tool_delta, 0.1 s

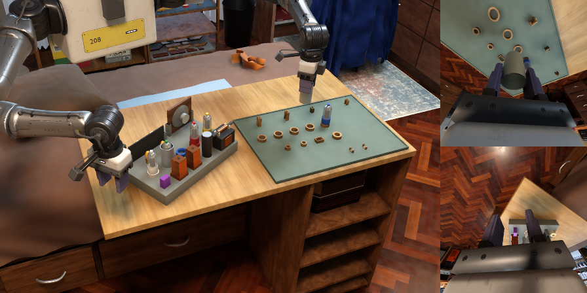R -254 850 919, 0 100 0, -89 0 46, 42. L 299 857 1402, 1 100 0, 40 -1 91, 40. Base. Camera 1829, 1 62 78, 100 -1 0

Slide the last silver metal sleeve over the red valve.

R500500500 L540459497501501500490
